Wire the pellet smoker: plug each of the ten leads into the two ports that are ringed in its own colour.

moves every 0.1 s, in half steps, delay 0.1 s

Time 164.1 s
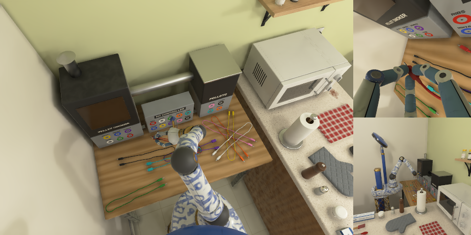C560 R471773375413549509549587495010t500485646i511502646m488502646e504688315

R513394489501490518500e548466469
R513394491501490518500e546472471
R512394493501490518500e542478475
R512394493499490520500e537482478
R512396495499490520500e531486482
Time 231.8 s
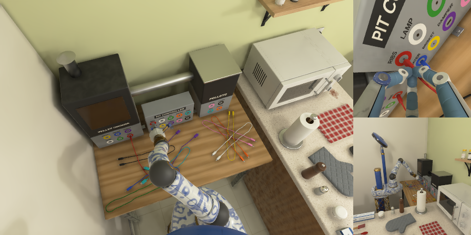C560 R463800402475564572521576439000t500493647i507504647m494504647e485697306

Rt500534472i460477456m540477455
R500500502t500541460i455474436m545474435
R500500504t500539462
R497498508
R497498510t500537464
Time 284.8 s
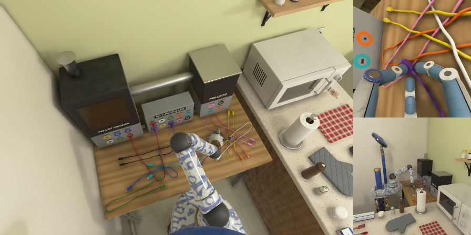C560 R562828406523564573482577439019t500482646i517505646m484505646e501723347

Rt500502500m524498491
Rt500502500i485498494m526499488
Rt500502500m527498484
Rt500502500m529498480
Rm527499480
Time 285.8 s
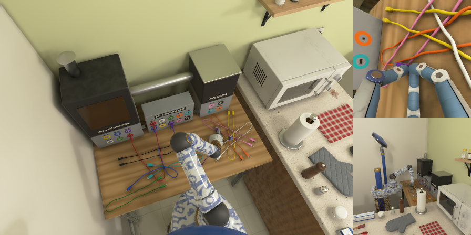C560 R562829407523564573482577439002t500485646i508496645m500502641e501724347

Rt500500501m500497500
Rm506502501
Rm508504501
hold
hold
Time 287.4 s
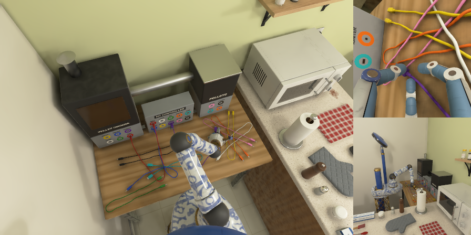C560 R562828407523564573482577439025t500480646i520509645m482508646e502723347

R497484482500496502500i504510503
R496476476500490500500i501507502m499502501
R498468472500484500500i499502501m501496500
R498462474500478500500i494492498m502494499
R499464478500474500500i493490497
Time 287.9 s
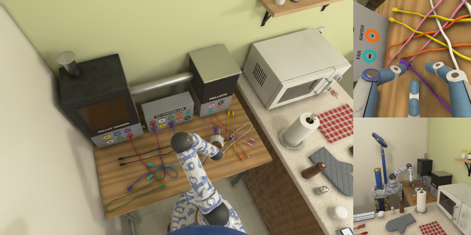C560 R561822402518564575486577437036t500480646i525521650m481516648e503717344

R501474482500474500500m501497499
R501486488500478502500
R502498498500486502500i498498499e527498510
R502508504500492500500i499499500
R500508504500496500500
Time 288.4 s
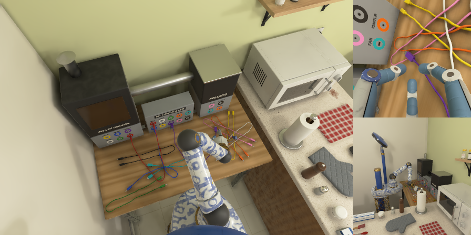C560 R561817398503564577498577436025t500480646i518511647m482510647e510712345

R500504502
hold
hold
R499502514t500502501i498499500m502499500
R498504526t500504499i494496497m506496497
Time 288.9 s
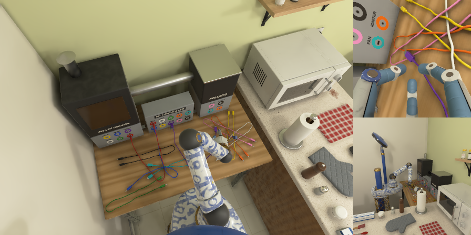C560 R561818398501564577499577436025t500480646i517510647m482510647e511713346

R498510534t500515493i480488489m520488489
R496514536500502500500t500501500i500500501m500500501
R496520534t500496502i506503503m495503503
R498526528500502500500
R501530520
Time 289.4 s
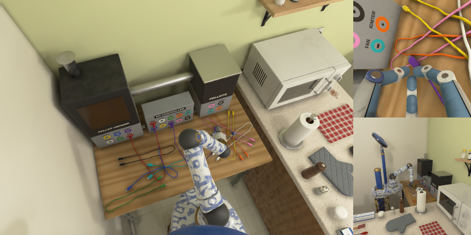C560 R560821407502564576499576436012t500485645i512507645m488507645e511716348

R499534514
R499530508
R500524504
hold
R498508500i501503501m499503501
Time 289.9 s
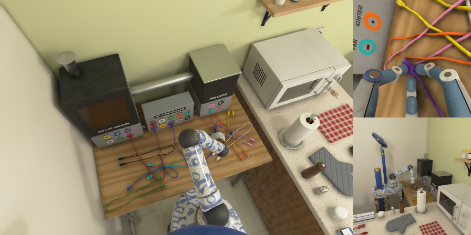C560 R560828410502564577498577436017t500482646i515506645m485506645e510724351

Ri501505502m499505502
Ri501506502m498506502
Rt500502500i488498499m511497499
Ri480494494m520495494
Ri482495494
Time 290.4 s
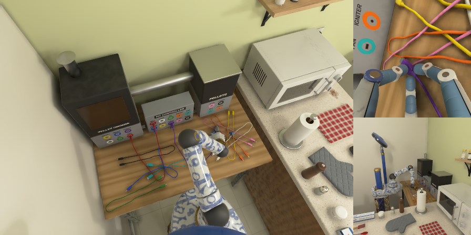C560 R560829410502564577498577436009t500483646i510503645m490503645e510724351

Ri488499496m513500496
Rt500503500i488501496
Rt500504500
Rt500504500
hold
hold
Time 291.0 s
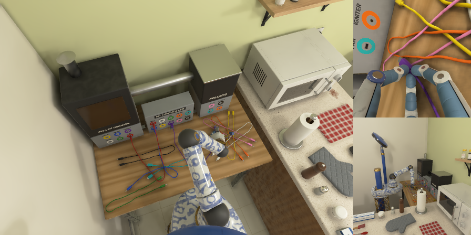C560 R560829410502564577498577436006t500485647i509502646m492502646e510725351

Rt500499498
Rt500498497
Rt500498497
Rt500499499
R500500500t500500501
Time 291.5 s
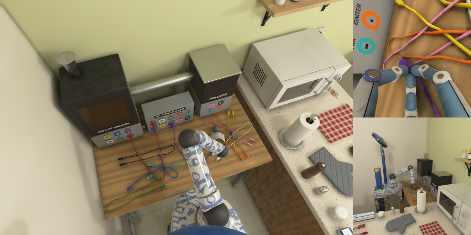C560 R560829410502564577498577436007t500483645i509502646m492502646e510725351

R498488500t500501502
R492470497
R478450493
R461440487500496500500
R439436482500494500500
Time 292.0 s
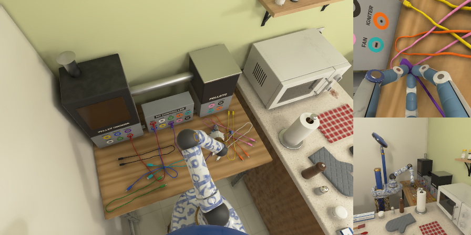C560 R557822409502564577498577436007t500484646i509503647m492503647e509719348

R423440477500492500500
R414446472500492500500
R408454470500492500500
R404460470500492500500
R402464470500492500500e475454422
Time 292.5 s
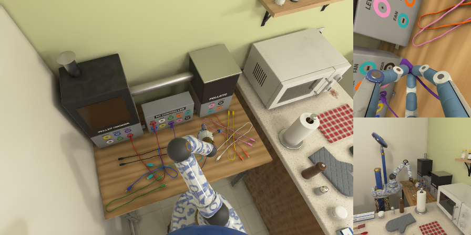C560 R535807402497564577503577436007t500484646i509503647m492503647e500702330

R402468470500492500500
R402472470500492500500
R400476469500492500500
R400478469500492500500
R400480467500492500500
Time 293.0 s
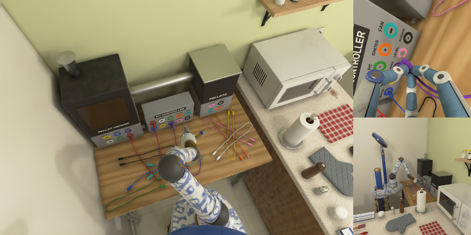C560 R508800394491564576508576436007t500484646i509503647m492503647e492692309

R400484469500492500500
R398486471500490500500
R398488471500490502500
R398490469502492502500
R396492471502492500500
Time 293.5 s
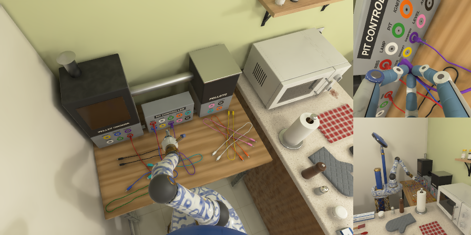C560 R481796386485564575512577437007t500484646i509503647m492503647e486691291

R394496471500492500500
R397498475500492500500
R397502477500490500500
R395506479500490500500
R395512485500490502500
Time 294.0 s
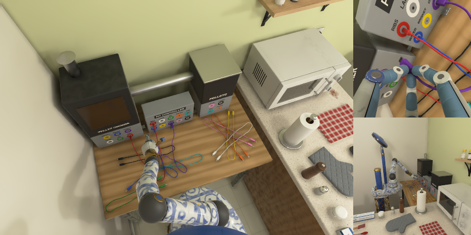C560 R453795379480564574518577438007t500484646i509503647m492503647e477698277

R398516491500492502500
R410520504500492500500
R427520517500492500500
R450518527
R472512526
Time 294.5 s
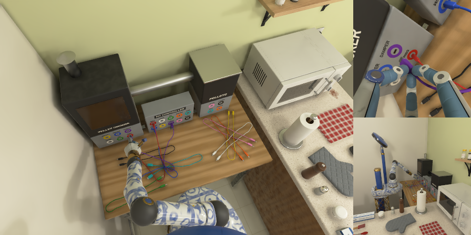C560 R429800380475564573522577440007t500484646i509503647m492503647e469708275

R489506517
hold
hold
hold
hold
R501498508498500502500
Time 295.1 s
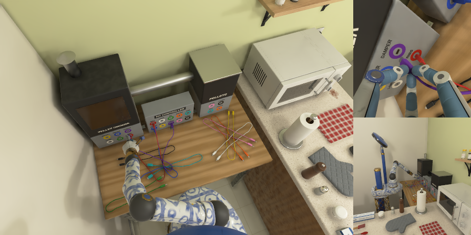C560 R427801383475564573521577440007t500484646i509503647m492503647e467711279

R501498518498500504500
R503498522
R501500520500500504500
R497500516
R495504510
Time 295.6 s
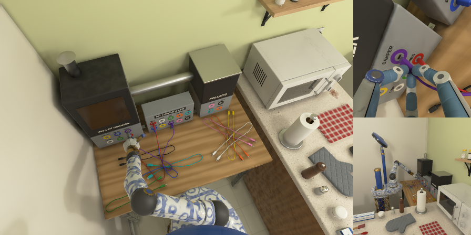C560 R427801387473564572519577439007t500484646i509503647m492503647e468710284

R496504506
R496504504
R496504504
R496502504
R496498506
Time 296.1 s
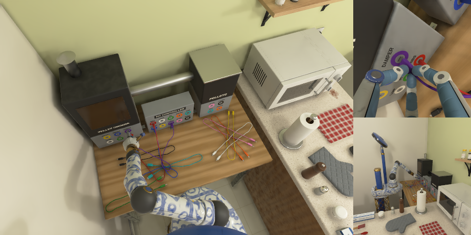C560 R426802389473564572519577439007t500484646i509504647m492504647e467711286

R500492506
R500490506
R500490506
R500492506
hold
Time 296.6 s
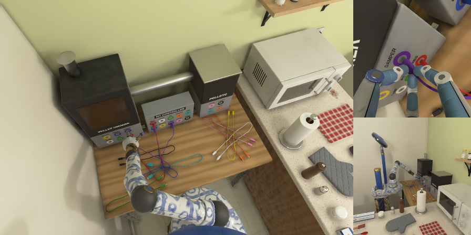C560 R426801389473564572519577439008t500484647i509506648m492506647e468710286

hold
hold
R499498508
R501494512
R499494512
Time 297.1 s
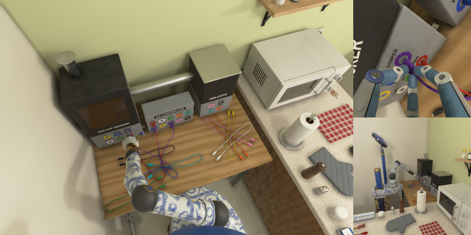C560 R426800390473564572519577439009t500484647i509507648m492507648e468710286

R497496514
R497498516
R499496518
R499496516
R497496518
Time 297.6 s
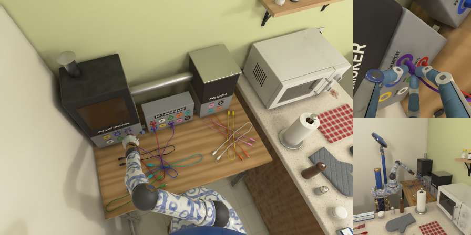C560 R426799391473565571520576438012t500484647i510509648m492510648e469709288

R493498518
R491498517
R493498518
hold
R497498518
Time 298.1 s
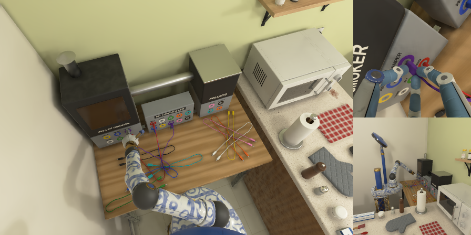C560 R425799392473565571520576438015t500484647i511512649m492513648e469709289

hold
hold
hold
R493496516
R491494515
R493494516
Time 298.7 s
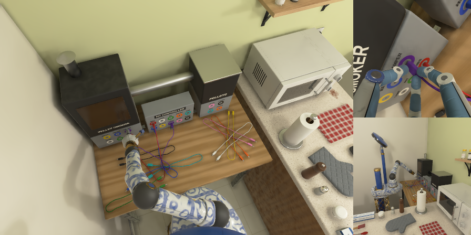C560 R425799392473565571520576438016t500484647i511513649m492513648e469709289

R495498516
R495496514
hold
hold
hold
R495498514502500502500
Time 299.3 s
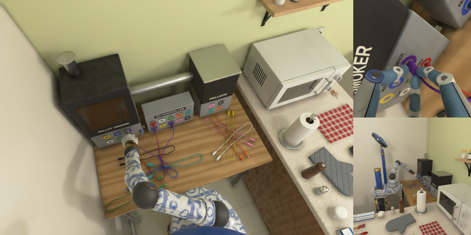C560 R425798392473565571520576438015t500484647i510512649m492513649e469709289

hold
hold
R500506504t500498500i505498497m494498497
R504512496t500496500i508499497m490499497
R504512494i509499497m489499497
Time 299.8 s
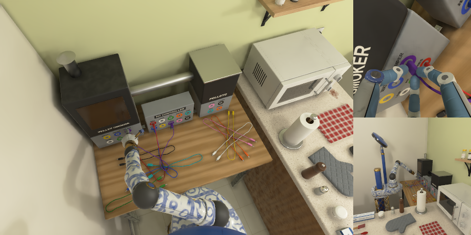C560 R425799392473565571519576438015t500483647i511510647m490510647e469709289

Ri506500500m492499500
R502500496i502500501m498500501
R502498494i500500501
R505488488i499500501m502500501
R507476480
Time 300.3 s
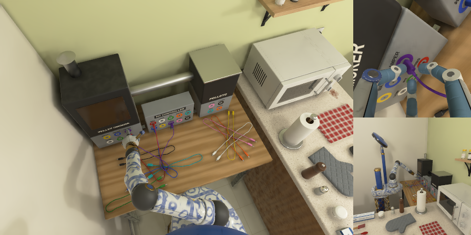C560 R426800391473564572519577439025t500480647i518510646m482510646e468710288

R508466474500490500500
R506466470500480498500e546444509
R506474472500472498500e556440530
R504486474500466500500e557446546
R502496476500462500500e556454556
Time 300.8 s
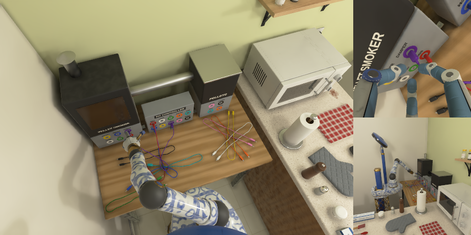C560 R427793383462564567529577443024t500480647i518510647m483510647e477699288

R499502478500462500500e554466560
R499508478500462500500
R499512478500462500500
R501514478498462500500
R501518480498462500500
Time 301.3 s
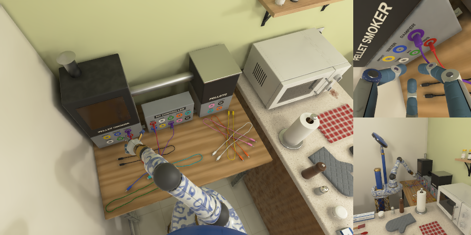C560 R426795377442564551547577457024t500480647i518510647m483510647e489691301

R503520480500462500500
R503522478500462500500
R503524478498462500500
R505524478498462500500
R507526478500462500500
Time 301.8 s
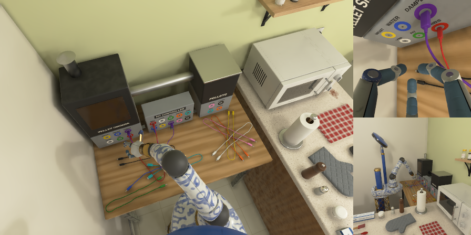C560 R426800371429564529559577475024t500480647i518510647m483510647e496692314

R507528478500462500500
R507528478498462500500
R507530478500462500500
R507532478500462500500
R505532478500464500500
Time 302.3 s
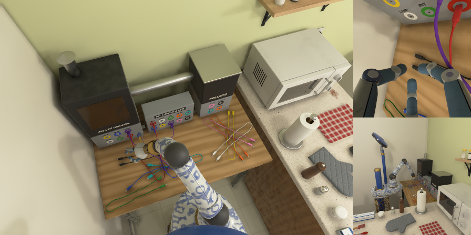C560 R428807364424564503564577497024t500480647i518510647m483510647e497698323

R505534482500466500500
R503534486500472500500
R497534490500482500500
R490528493500492500500
R492518495
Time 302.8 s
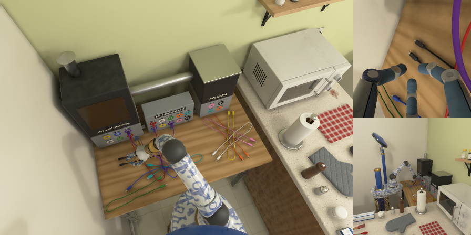C560 R428816359425565485563576513024t500480647i518510647m483510647e495706331

hold
hold
hold
R486500499
R470504496500502500500
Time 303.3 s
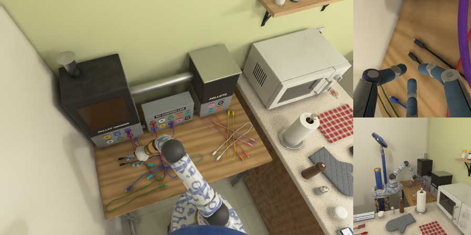C560 R427818359425565485563576513024t500480647i518510647m483510647e494708331

R460510493500504500500
R456514491500506500500
R460518493500506500500
R468524494500506502500
R476528494
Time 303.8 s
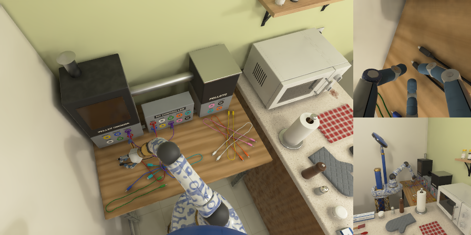C560 R417822357425565487564576511024t500480647i518510647m483510647e489712330

R484532497500502500500
R492528499
R496522500
R500512500
Ri500502500
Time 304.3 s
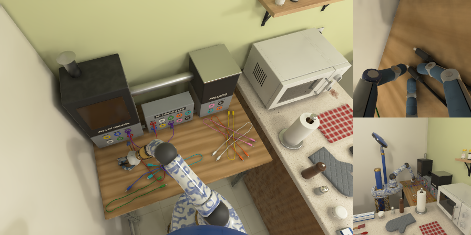C560 R414828357424564488564577510022t500480647i517508646m483508646e486718332

Rm500503501
Ri500504501
Rm500504501
Rt500504500i490497501m510497501
Ri478491491m522490490
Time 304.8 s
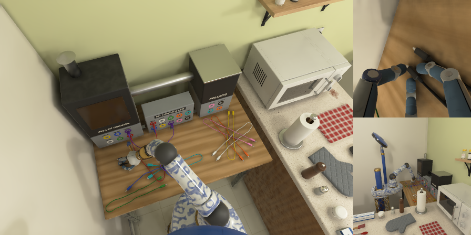C560 R414828357424564488564577510021t500480647i517507646m483507646e486718332

Ri481492491m520491490
Ri484497492m516496491
Ri485500494m516500493
hold
R500500500
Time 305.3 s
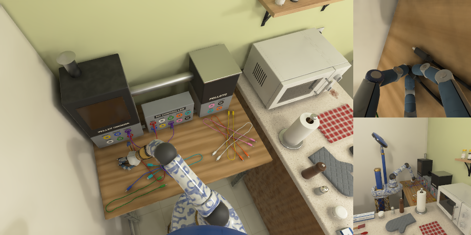C560 R413829357424564488564576510010t500484647i512502646m489502646e486718332

hold
hold
hold
R503484492
R505468484
R510448477
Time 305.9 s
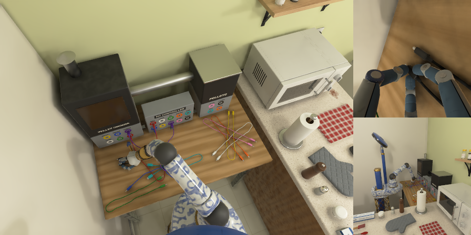C560 R414828356424564488564577510010t500484647i512503646m489502646e486717332

R512430471
R512412467500500504500
R512402465499498508500
R512396467497496510500
R512394473497496512500
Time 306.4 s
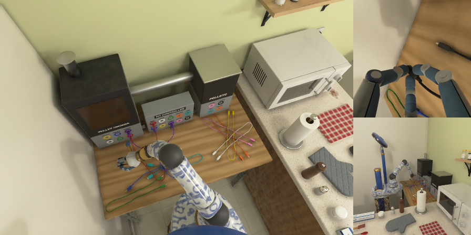C560 R417808349423562489561578510010t500484647i512503646m489502646e493701323

R509392479497498512500
R509390483497498514500
R509390485497496516500
R509392489497496516500
R507392492495496516500
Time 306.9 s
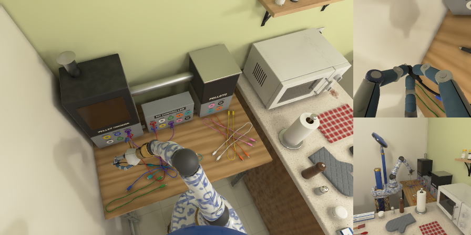C560 R419779343416552486551585509010t500484647i512503646m489502646e507685312

R504390494495496518500
R504390496497496518500
R504390498497496518500
R504390500495496518500
R504392502495496520500
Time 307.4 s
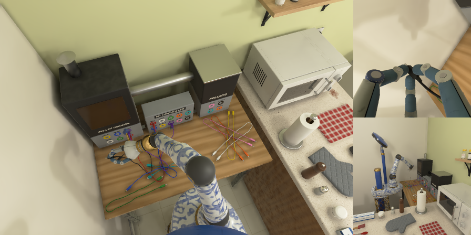C560 R420750341410539482538592508010t500484647i512503646m489502646e518677302

R502392502497496520500
R502390504497496520500
R504390506495496518500
R504392506495496518500
R502392506495496520500
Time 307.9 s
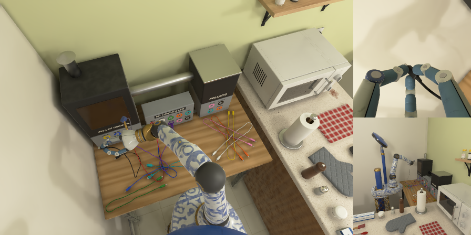C560 R421720342405523478522597505010t500484647i512503646m489502646e525674296

R502392506495498520500
R502392506495498520500
R502390506495496520500
R499390508495496520500
R499392508495498520500
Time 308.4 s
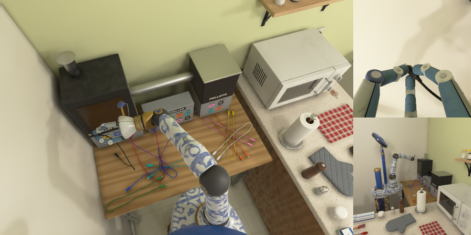C560 R421690343404506474505600501010t500484647i512503646m489502646e528674294

R502392506495498520500
R502392506495496520500
R499392508495496520500
R499394510495498520500
R501392508495498520500
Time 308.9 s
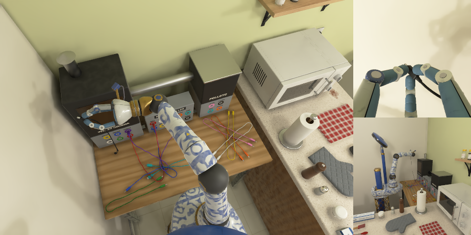C560 R422661345405489471489599497010t500484647i512503646m489502646e526674296

R502390506493498518500
R500392506493498516500
R500394506495498516500
R500402506495500512500
R500416506497500508500
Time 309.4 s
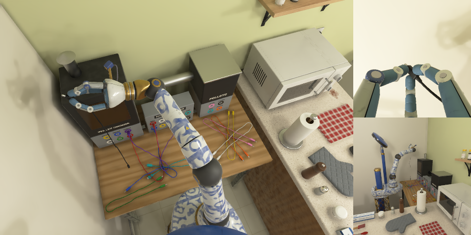C560 R422632346408474469475597492010t500484647i512503646m489502646e522677303

R500434504
R500454504
R498476502
hold
hold
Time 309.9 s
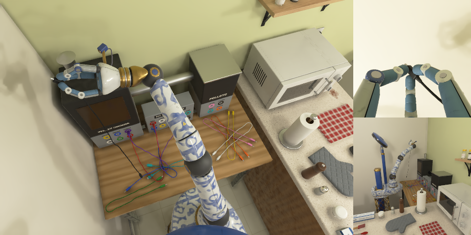C560 R422616347409471470473596491010t500484647i512503646m489502646e516681311

hold
hold
hold
hold
hold
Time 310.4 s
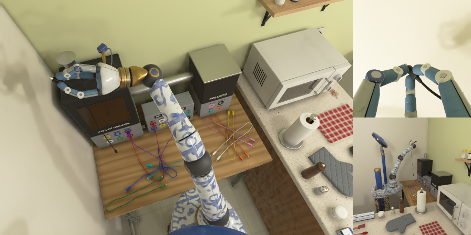C560 R421616347409471470472596491010t500484647i512503646m489502646e516681311

hold
hold
hold
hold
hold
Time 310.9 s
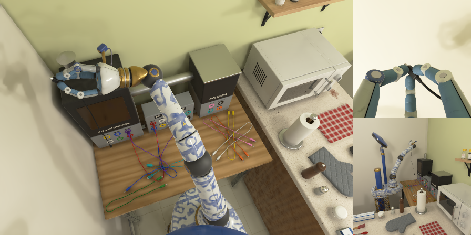C560 R421616347409471470472596491010t500484647i512503646m489502646e516681311

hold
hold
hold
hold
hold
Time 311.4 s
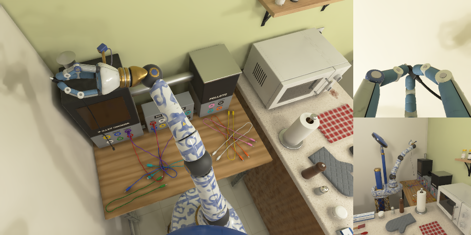C560 R421616347409471470472596491010t500484647i512503646m489502646e516681311

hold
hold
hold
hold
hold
